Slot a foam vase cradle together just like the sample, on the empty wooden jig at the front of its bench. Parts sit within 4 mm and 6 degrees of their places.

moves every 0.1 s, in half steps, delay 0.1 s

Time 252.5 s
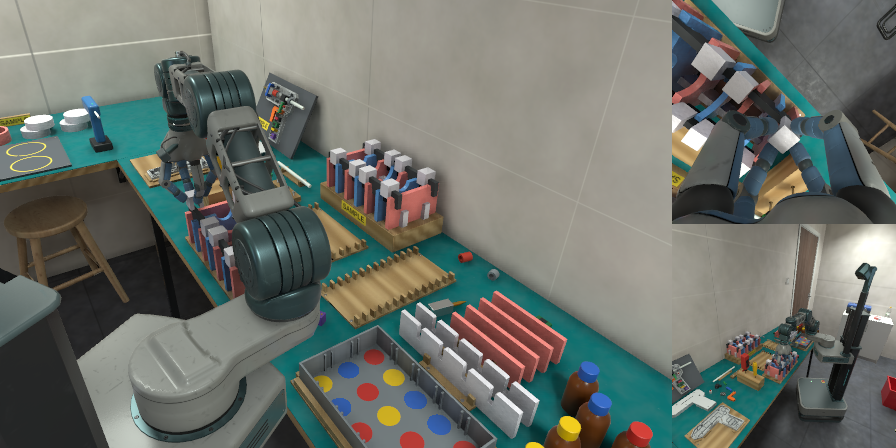C532 R418637505500600500445500583030t500475657i525500657m500525657r476500657e454564443

R500518500493500495500
R500524500
R502524499
R502522499
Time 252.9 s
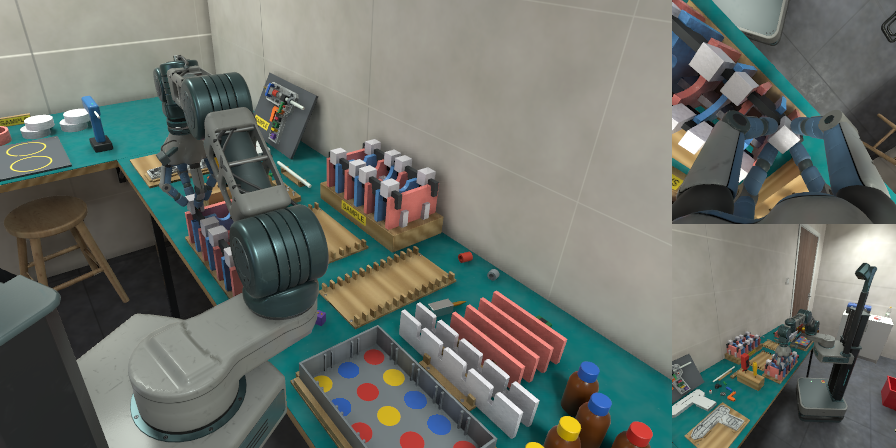C532 R418640505502600497445504583030t500475657i525500657m500525657r476500657e452566445

R500522500
R500514500
R500504500
hold
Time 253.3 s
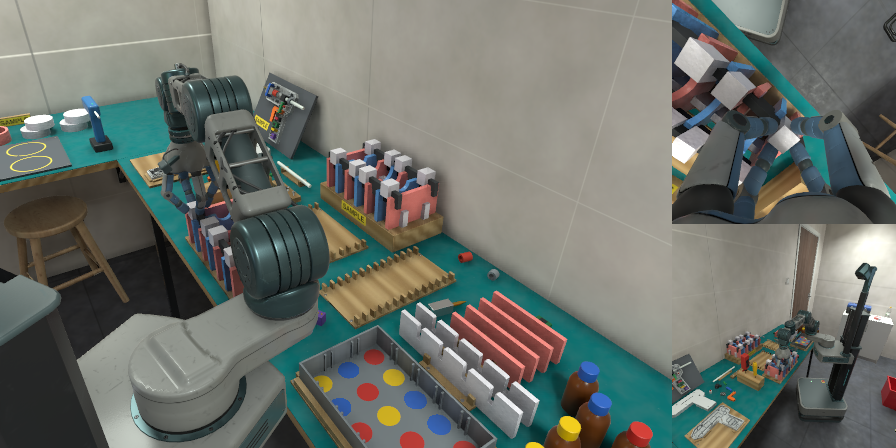C532 R418644505502600497445504583030t500475657i525500657m500524657r476500657e452567445

hold
hold
Ri499500500
Rt500496500i502500500m500504500r498500500
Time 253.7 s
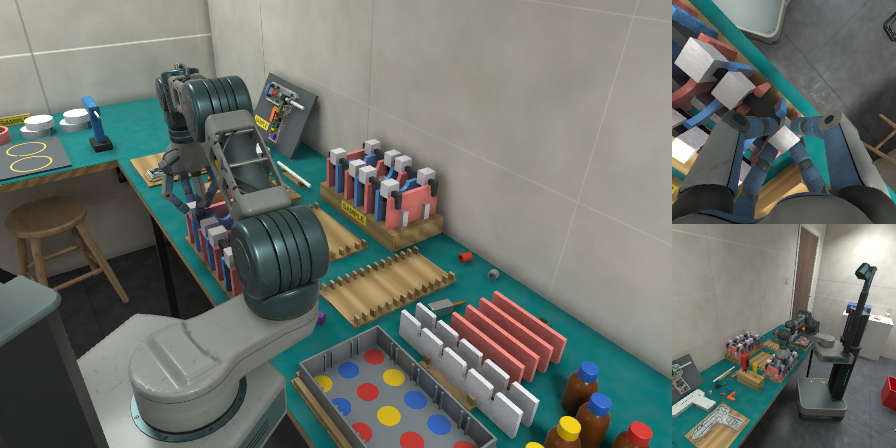C532 R418644505502600497445504583030t500475657i525500657m500524657r476500657e452567445

Rt500489501i510500501m500511501r490500501
Rt500485501i515500501m500516501r484500501
Rt500487500i514500500m500515501r485500500
Ri509500500m500513501
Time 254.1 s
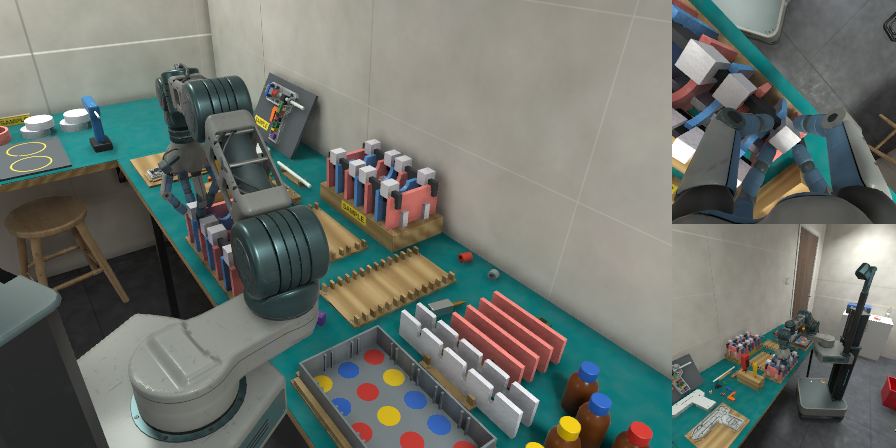C532 R418644505502600497445504583047t500466658i533500658m500532657r468500658e452567445

Rm500509500
Rm500507500
Rm500502500
Rm500498500
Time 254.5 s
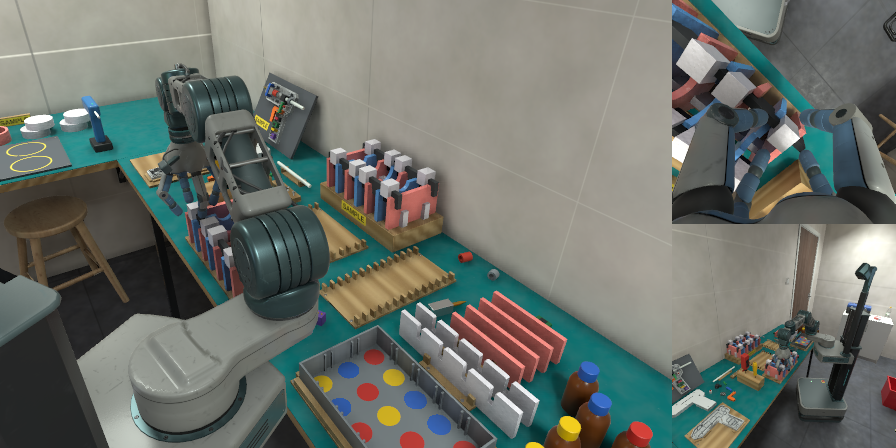C532 R418644505502600497445504583067t500459657i541500657m500545658r459500657e452567445

Rm500496500
R500498500
hold
hold
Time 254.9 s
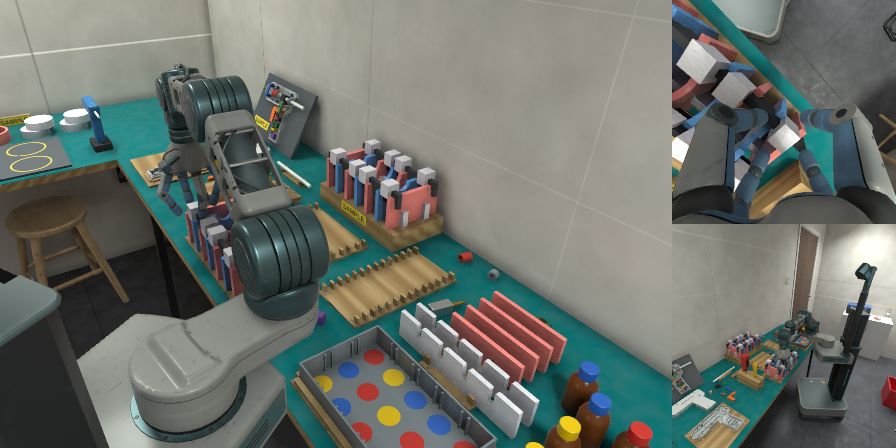C532 R418644505502600497445504583065t500458657i541500657m500543658r458500657e452567445

R499496498
R495472494
R487446487
R470430476503500500500e491480479
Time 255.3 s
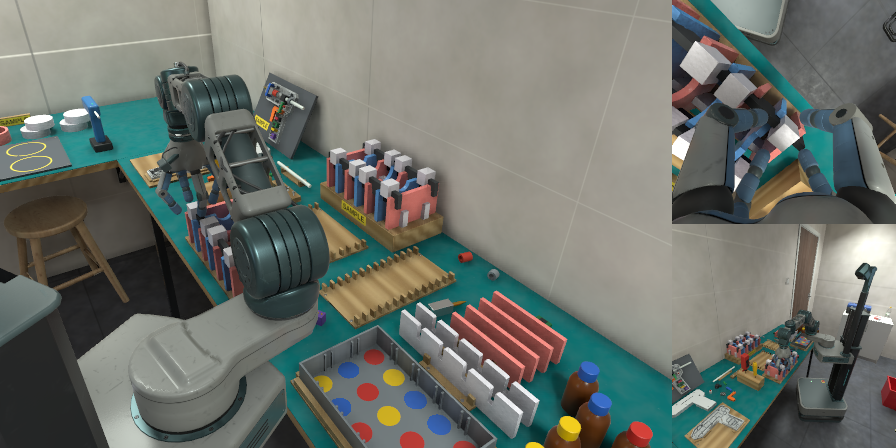C532 R418642505502600497445504583064t500458657i541500657m500542658r458500657e452566445

R453428461
R442430452501500502500
R442432452503498503500
R450442458
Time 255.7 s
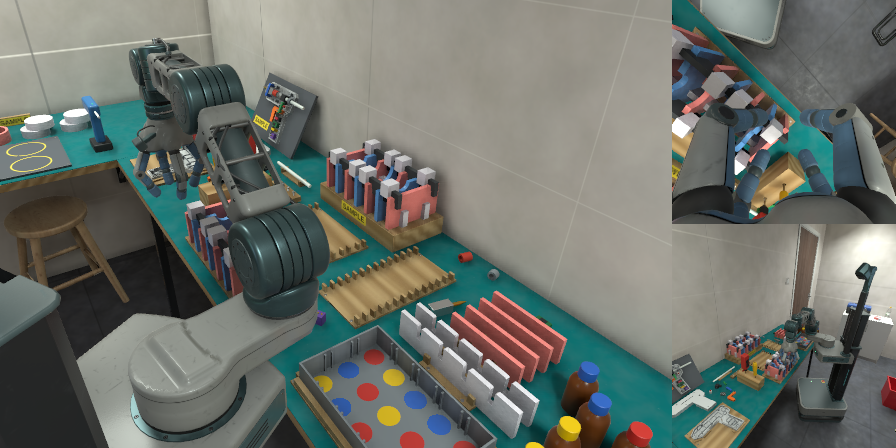C532 R409627497501600499445502583064t500458657i541500657m500542658r458500657e449560439

R459454466501500502500
R475472482
R491488492e493484495
R499496498
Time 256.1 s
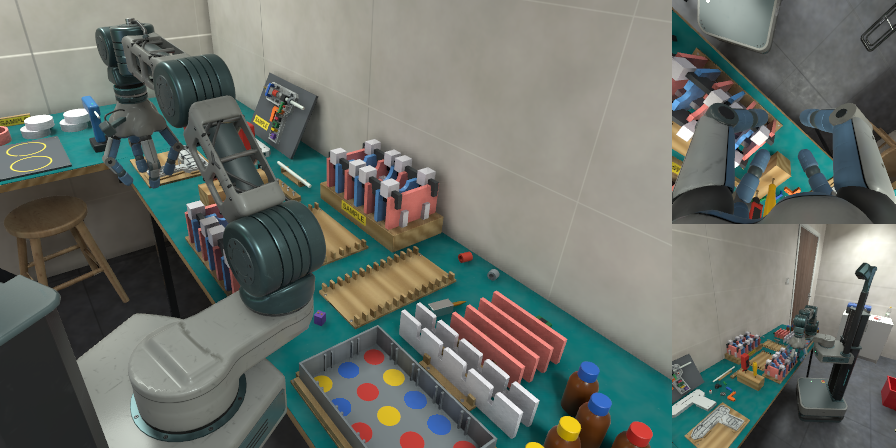C532 R400617490500600500444500583064t500458657i541500657m500542658r458500657e446556435

R500500500
hold
hold
hold
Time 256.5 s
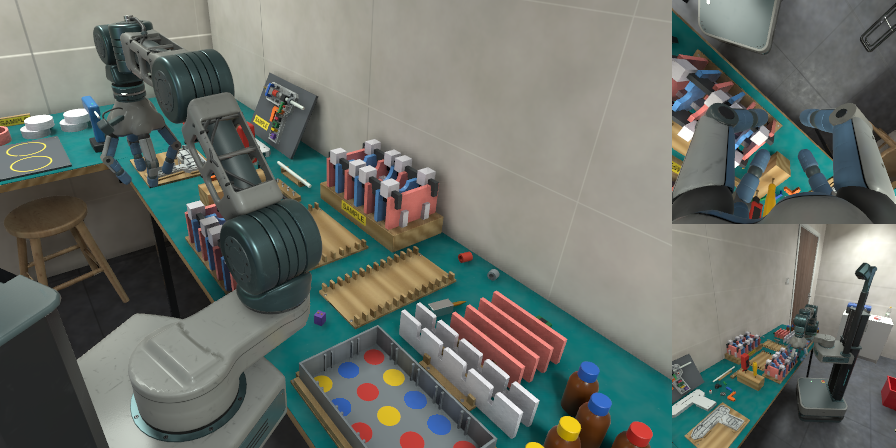C532 R400617490500600500444500583064t500458657i541500657m500542658r458500657e446555435

hold
hold
hold
hold
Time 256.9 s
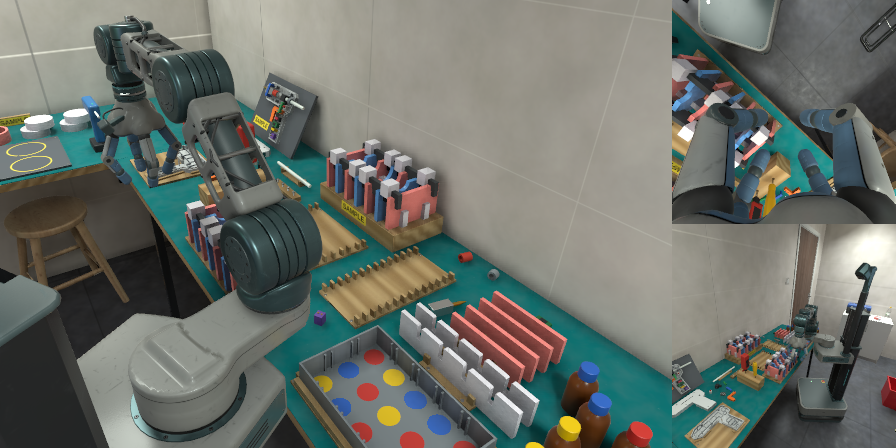C532 R400617490500600500444500583064t500458657i541500657m500542658r458500657e446555435

hold
hold
hold
hold
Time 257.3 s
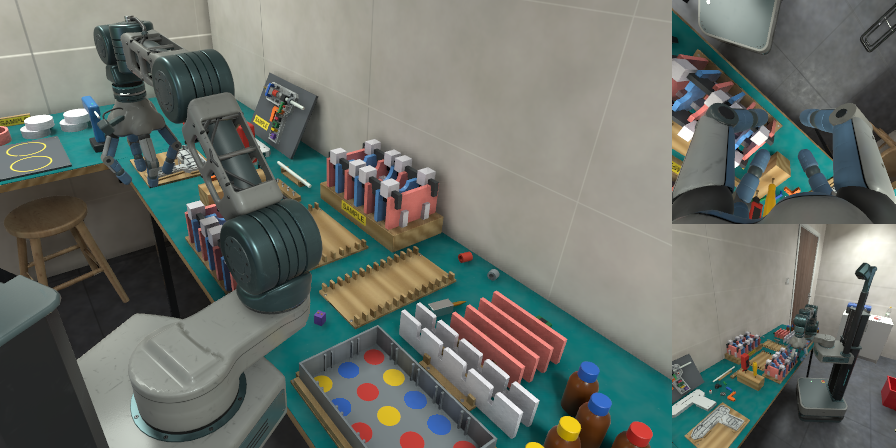C532 R400617490500600500444500583064t500458657i541500657m500542658r458500657e446555435

done
